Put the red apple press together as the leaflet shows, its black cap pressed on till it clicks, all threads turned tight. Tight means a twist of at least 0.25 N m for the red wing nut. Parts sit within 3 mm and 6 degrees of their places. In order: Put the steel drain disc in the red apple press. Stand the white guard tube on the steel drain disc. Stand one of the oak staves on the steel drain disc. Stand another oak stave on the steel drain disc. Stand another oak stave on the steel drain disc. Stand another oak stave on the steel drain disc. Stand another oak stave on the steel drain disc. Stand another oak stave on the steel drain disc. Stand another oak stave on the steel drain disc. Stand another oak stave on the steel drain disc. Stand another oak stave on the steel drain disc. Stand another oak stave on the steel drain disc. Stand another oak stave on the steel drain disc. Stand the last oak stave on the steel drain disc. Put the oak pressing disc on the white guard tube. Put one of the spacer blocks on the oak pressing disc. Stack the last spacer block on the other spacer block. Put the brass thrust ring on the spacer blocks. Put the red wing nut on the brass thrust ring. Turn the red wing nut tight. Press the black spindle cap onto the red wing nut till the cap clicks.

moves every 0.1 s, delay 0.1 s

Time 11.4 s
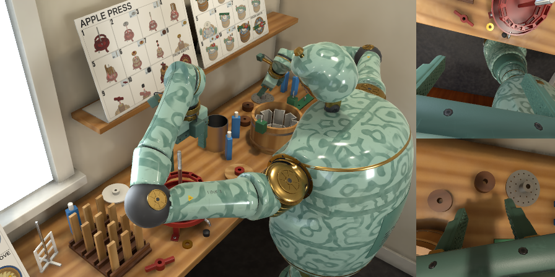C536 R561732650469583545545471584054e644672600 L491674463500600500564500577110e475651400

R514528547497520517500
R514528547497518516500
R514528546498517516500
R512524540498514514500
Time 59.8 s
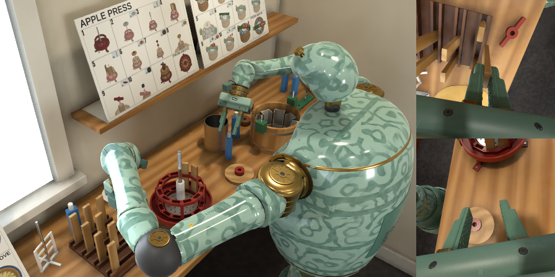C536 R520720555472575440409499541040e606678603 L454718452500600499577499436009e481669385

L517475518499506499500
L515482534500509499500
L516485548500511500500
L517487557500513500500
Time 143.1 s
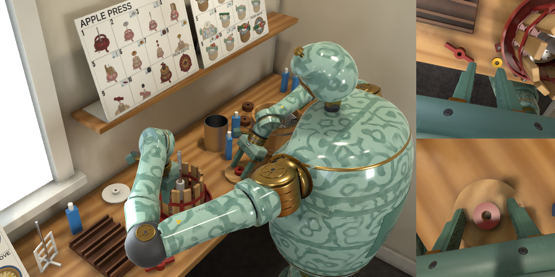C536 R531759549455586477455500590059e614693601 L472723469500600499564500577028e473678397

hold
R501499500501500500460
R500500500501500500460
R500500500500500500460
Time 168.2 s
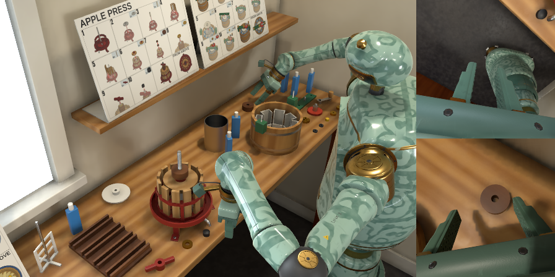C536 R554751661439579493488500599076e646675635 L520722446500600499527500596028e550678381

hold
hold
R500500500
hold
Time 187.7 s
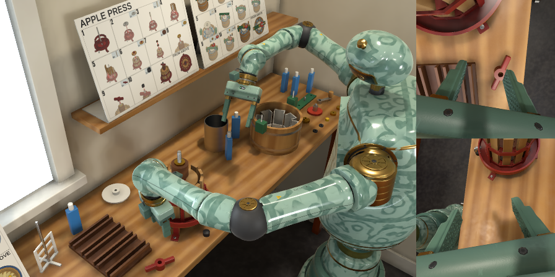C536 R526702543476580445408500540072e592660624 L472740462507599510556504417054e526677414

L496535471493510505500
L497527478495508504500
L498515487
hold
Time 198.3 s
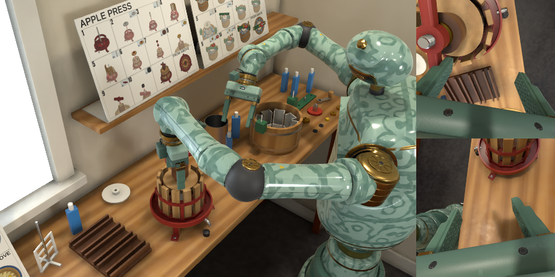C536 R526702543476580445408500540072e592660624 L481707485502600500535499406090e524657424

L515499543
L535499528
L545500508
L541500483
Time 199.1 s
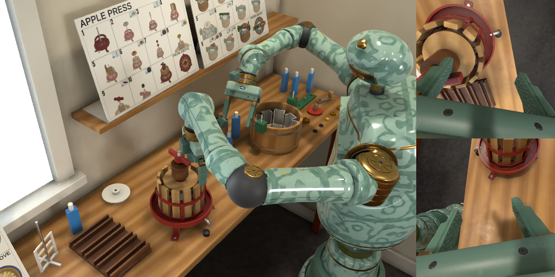C536 R527702543476580445408500540072e592660624 L496707485500600500535500406091e525658420

L456500495
L461500519
R500500501 L474499536
L498499544
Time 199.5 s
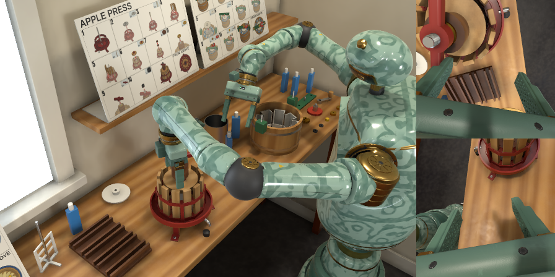C536 R526702543476580445408500540072e592660624 L480707486502600500535499406090e524657425

L520499541e497503524
L538500524e499505499
L546500503e501504479
L539499478e504503464
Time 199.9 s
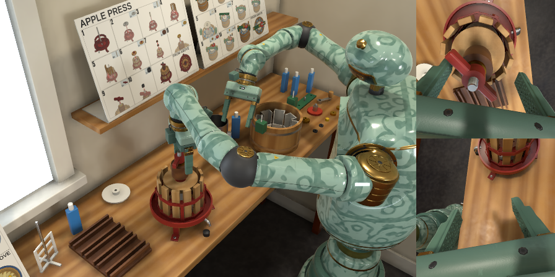C536 R526703544476580444408500540072e592660624 L489707499501600499536499407090e523658436

L525499461
L500499455
L479500459
L462499478
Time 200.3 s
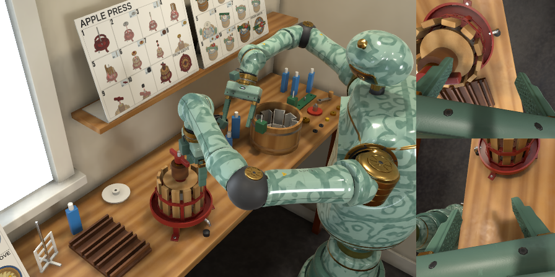C536 R527702543476580445408500540072e592660624 L495707484500600500535500406090e525659420

L455500500
L463499524499500500500
L479500540
L504499545
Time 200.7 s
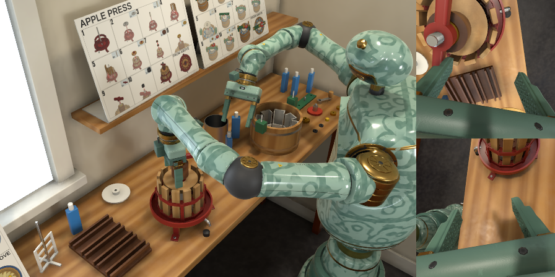C536 R526703543476580445408500540072e592660624 L479707489502600499535499406090e523657432

L525499538
L540499519
L545500497e502505473
L536500474e505506459
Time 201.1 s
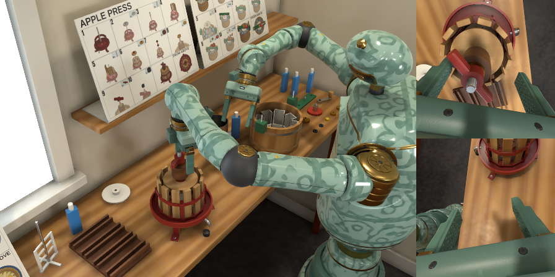C536 R526703544476580444408500540072e592660624 L490707498501600499535499407090e523657435

L521499459e508504456
L496499456
L475499462
L460500482
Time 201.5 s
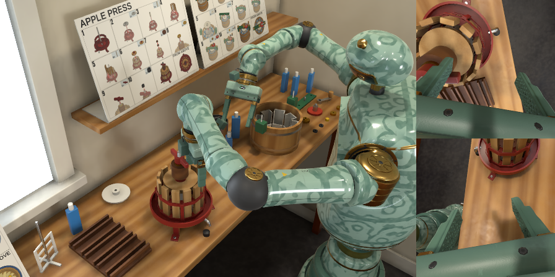C536 R527702543476580445408500540072e592660624 L495707483501600500535499406090e525659419

L455500505
L467500528
L484499540
L504499538
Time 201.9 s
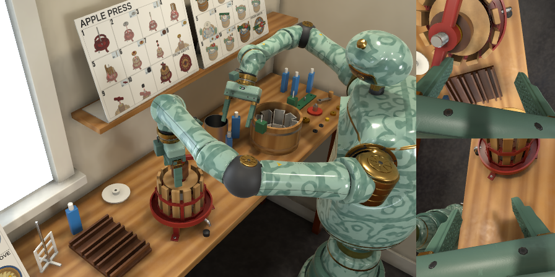C536 R526703543476580445408500540072e592660624 L480707488502600499535499406090e524658428

L515499528
L514500514
hold
hold
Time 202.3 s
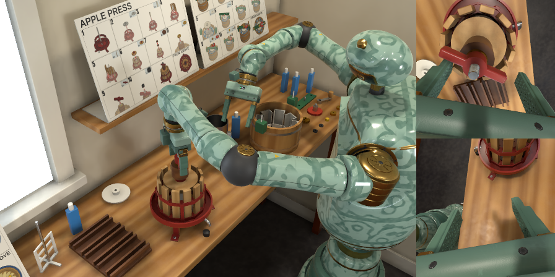C536 R526702543476580445408500540072e592660624 L484707497501600499535499406090e523657436

hold
L507499503
L513499506
L518499503
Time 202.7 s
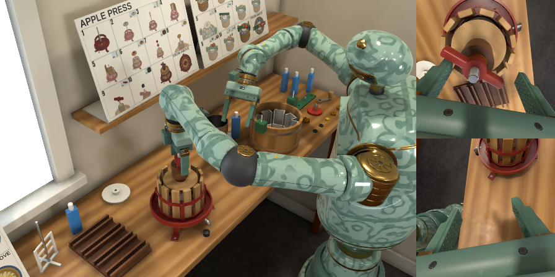C536 R526703543476580445408500540072e592660624 L485707498501600499535499407090e523658436

L519499497
L519499492
L518499489
L517499490
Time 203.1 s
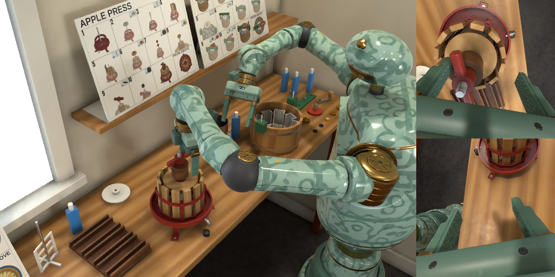C536 R526703544476580444408500540072e592660624 L492707497500600499536499407091e523658432

L516499491
L513499493
hold
hold
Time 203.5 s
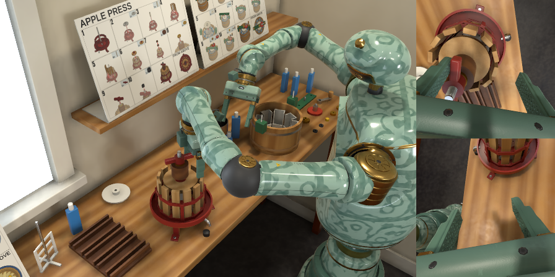C536 R526703544476579444408500540072e592660624 L495707495500600500537500407093e524658427

L507499494499502498507
hold
L506499495
L503496501
L499491505e499497511
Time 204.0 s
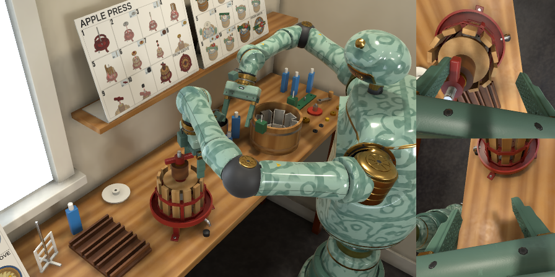C536 R526703544476580444408500540072e592660624 L495707495500600500537500407093e524658428

L499480503501501500500e500495506
L499474499504498500500e502493496
L502478492509495499500e504499480
L504488485514492498500e506509465
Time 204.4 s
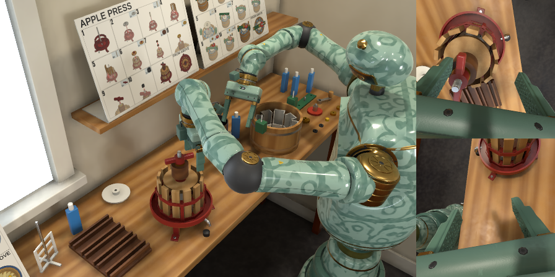C536 R526702543476580445408500540072e592660624 L495700496501600502537501407090e524656429

L507495478520488497500e510525450
L507501474523483495460e516535443
L508512473526476492460
L509525474526472488471
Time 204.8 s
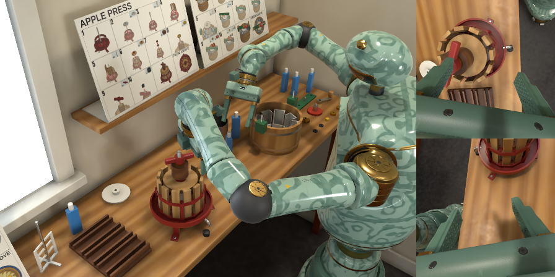C536 R526702543476580444408500540072e592660624 L497697488503596528552522418073e528664410

L509538475526469483500
L508547477526468479500
L507554480524472478500
L506557484522478479500
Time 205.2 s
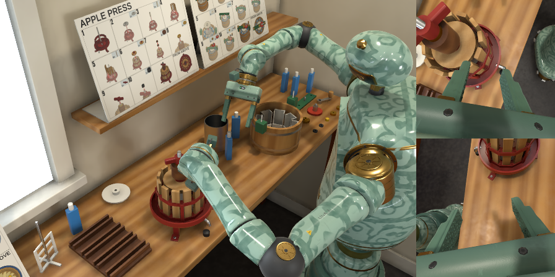C536 R526702543476580445408500540072e592660624 L501712478502579562586530459044e543683388

L505558489518484481500
L504558493514489484500
L503556498511494488500
L503556501508497490500
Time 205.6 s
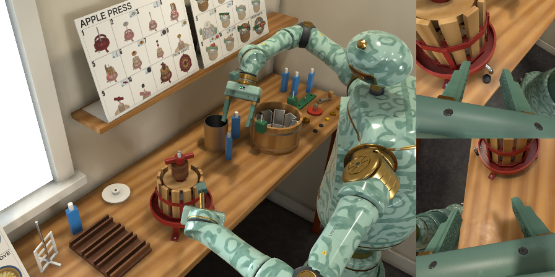C536 R526702543476580445408500540072e592660624 L503735473504559581599510488044e555693381

L502549502506498492500
L502539502504499494500
L502521501
hold
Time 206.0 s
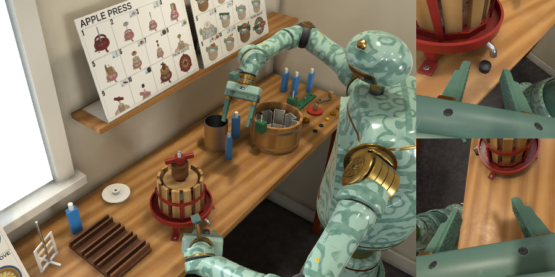C536 R526702543476580445408500540072e592660624 L504755474507549587600499492044e555705386

L501500500500500500500
hold
L500500500
hold
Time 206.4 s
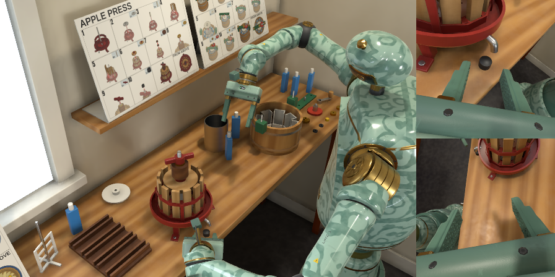C536 R526702543476580445408500540072e592660624 L504757474508549587600498492044e555706386

L500500501
L501504508
L502508516
L503511521
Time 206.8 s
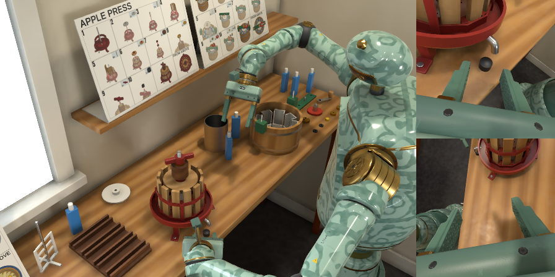C536 R526702543476580445408500540072e592660624 L504759477508549587600498492044e555707388

L502511521
L501507514
hold
hold
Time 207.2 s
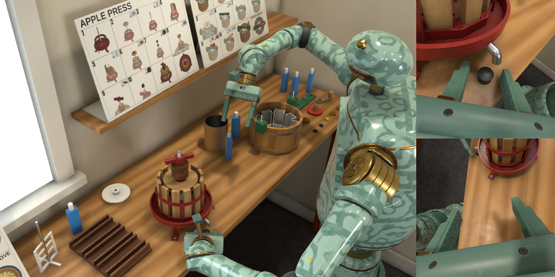C536 R526702543476580445408500540072e592660624 L505762483508549587600498492044e553711391

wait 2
L501500500500499500460
L501500500500499500460
L501499500500500500461
L500499500
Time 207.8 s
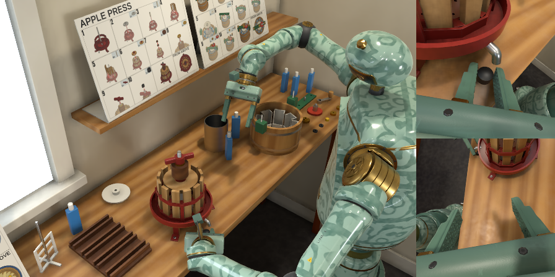C536 R526702543476580445408500540072e592660624 L505762483507549587600498493021e553710391

hold
hold
hold
L500492490
L500484481499499501500
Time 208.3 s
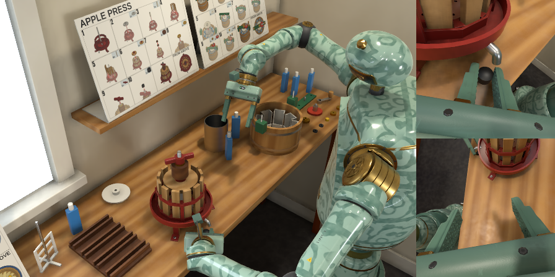C536 R526702543476580445408500540072e592660624 L505762483508549587600498492021e553710391

L500476481499497501500
L501470488499496501500
L499461494499495501500
L497452499499493500500e503471484
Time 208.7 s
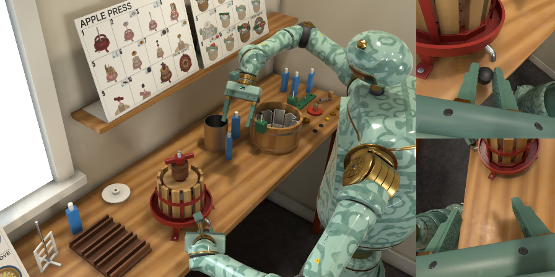C536 R526702543476580445408500540072e592660624 L504753476504551586600500496021e556704385

L495445501499492500500
L494441503499492500500
L493439505499492500500
L491439507499491499500
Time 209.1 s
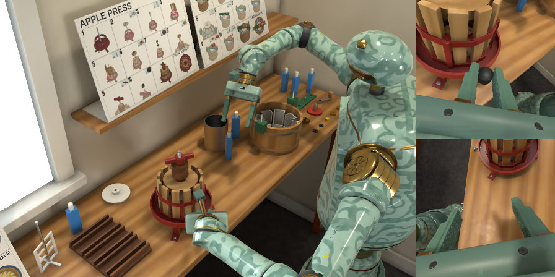C536 R526702543476580445408500540072e592660624 L502732476494553585600500507021e557692379

L489442512500489499500
L485446519501487500500
L483452526502485500500
L481458529502484500500
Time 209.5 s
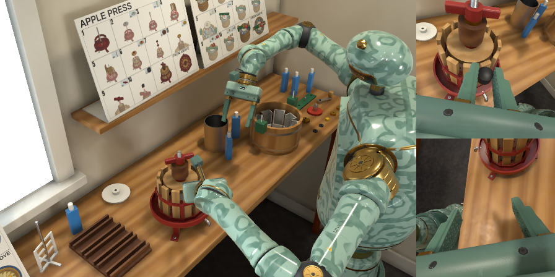C536 R526702543476580445408500540072e592660624 L497708481481554582597500523021e553685380

L482466528503485500500
L486476524503489501500
L492488514502493501500
L497496505
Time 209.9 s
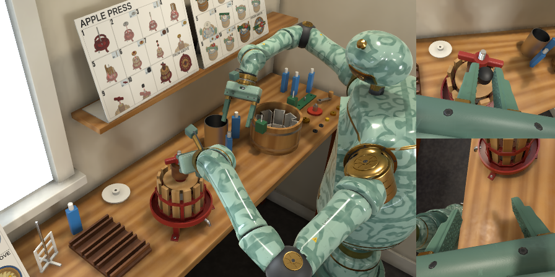C536 R526703543476580445408500540072e592660624 L490694492465552578591499541021e544684388

hold
hold
hold
hold
hold
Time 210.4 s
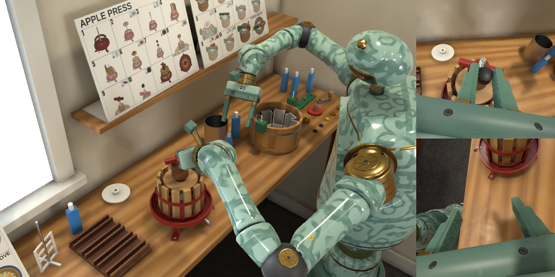C536 R526702543476580445408500540072e592660624 L489693494463551578590499544021e543684389

hold
L501500499
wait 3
L494500510
L488501520
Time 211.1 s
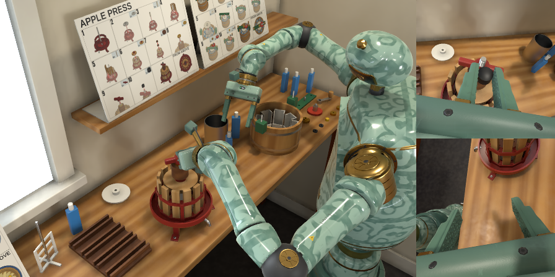C536 R526702543476580445408500540072e592660624 L489693493463551577590499544021e543684389

L486502524
L488503520
L494503511500500500500
L498505503
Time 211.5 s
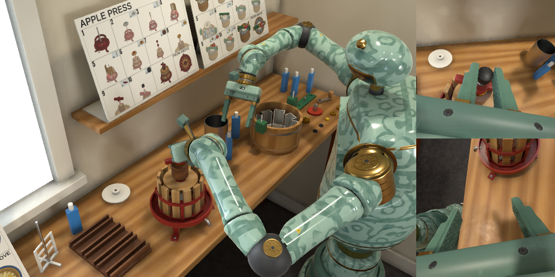C536 R526703544476580445408500540072e592660624 L484694503463551578590499543021e537686397

L500507500
L501509500
hold
L501502500
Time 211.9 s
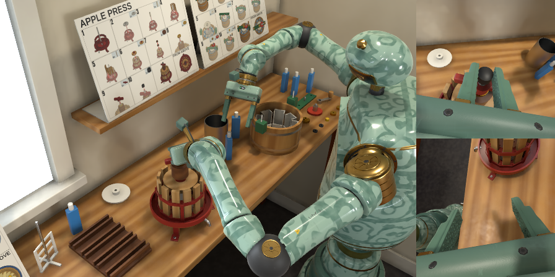C536 R526702543476580445408500540072e592660624 L484697503463551578590499543021e536687398

hold
hold
L500502500
L500505499
L500507499
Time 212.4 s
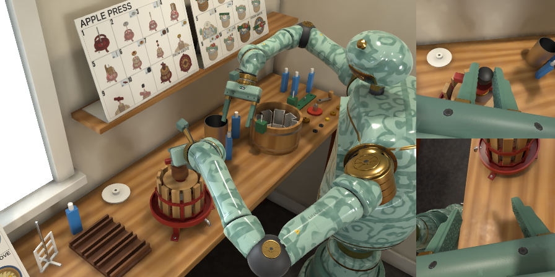C536 R526702543476580445408500540072e592660624 L483698503463551578590499543021e537688398

L500507499
L500506499
hold
L500505499
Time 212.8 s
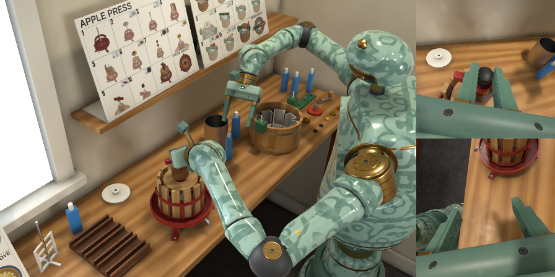C536 R527702544476580445408500540072e592660624 L484699503463550578590499543021e537689397

hold
hold
L500507499
L500508499
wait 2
L500503499
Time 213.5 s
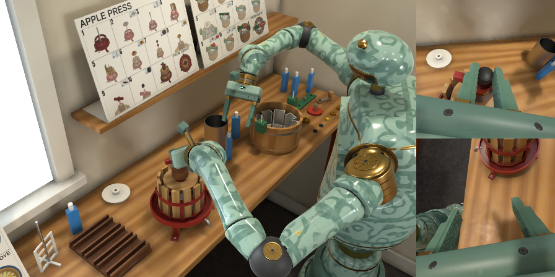C536 R527702544476580445408500540072e592660624 L484699503463549578590499543021e537689397

L500499499
L500498499
hold
hold
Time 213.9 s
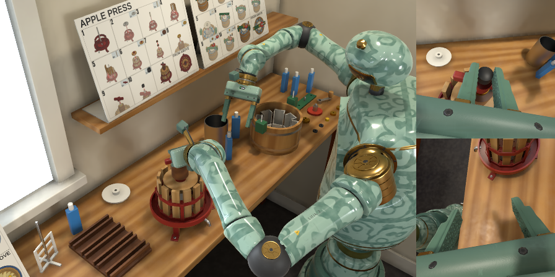C536 R526702543476580445408500540072e592660624 L484699503463551578590499543021e537689398

L500497499500500500527
hold
L501499499
hold
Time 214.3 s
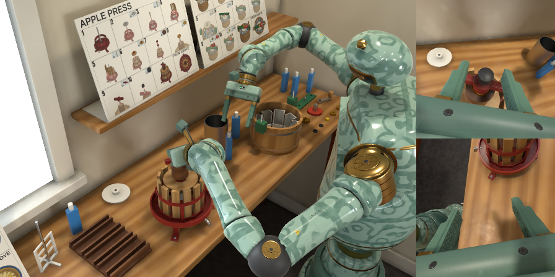C536 R526702543476580445408500540072e592660624 L483698503463551578590499543048e537688398

hold
hold
L506494489
L513490477
L521494466
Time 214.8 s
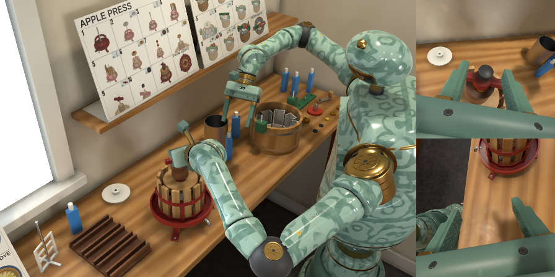C536 R526703544476580444408500540072e592660624 L485697500463551578590499543048e537688396

L527502461
L532509456
L533513455500500500529
L529512461
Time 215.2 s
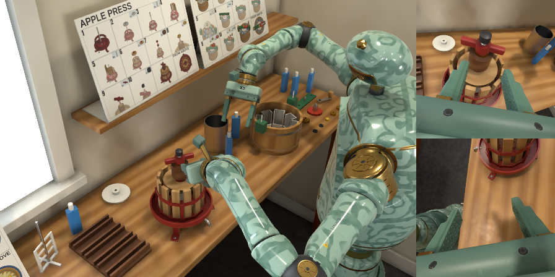C536 R526702543476580444408500540072e592660624 L498699481463551577590499544059e556682377

L522509471
L513506485
L505502495
hold
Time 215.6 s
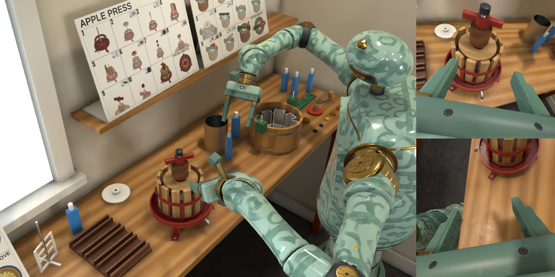C536 R527702543476580445408500540072e592660624 L504702473463551578590499544077e566676371

hold
L500500500
hold
hold
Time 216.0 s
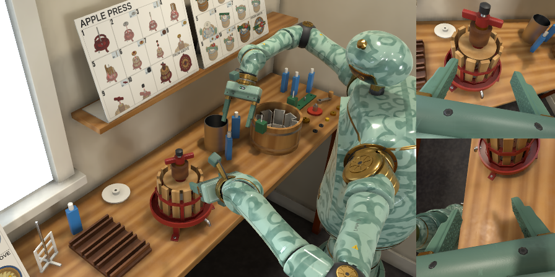C536 R526702543476580445408500540072e592660624 L504702473463551578590499544077e566676371

hold
hold
hold
hold
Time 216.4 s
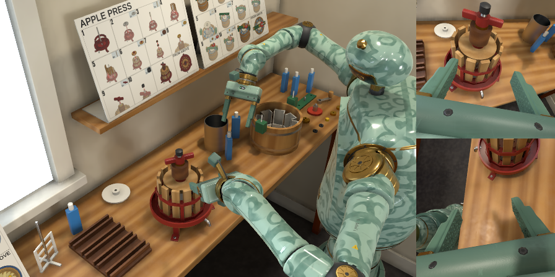C536 R526702543476580445408500540072e592660624 L504702473463551578590499544077e566676371

done
